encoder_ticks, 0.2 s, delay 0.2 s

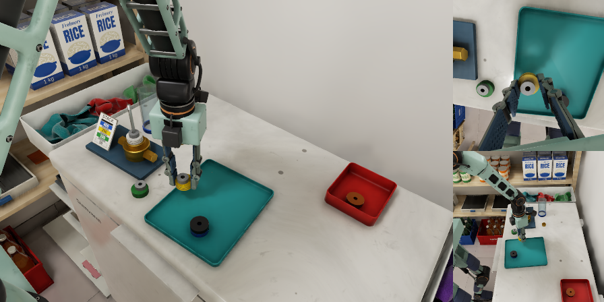R joints -3 32 18 117 -17 34 4, 438 129 72, 0 0 -100, 47 -88 0, 36. Torso joints 412. Base. Camera 97 -269 605, 58 48 -66, 65 -76 3
2016,2410,2250,3381,1851,2429,2097,36,412,0,0,2048

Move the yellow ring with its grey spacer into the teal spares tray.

2049,2480,2218,3350,1824,2386,2057,26,412,0,0,2048
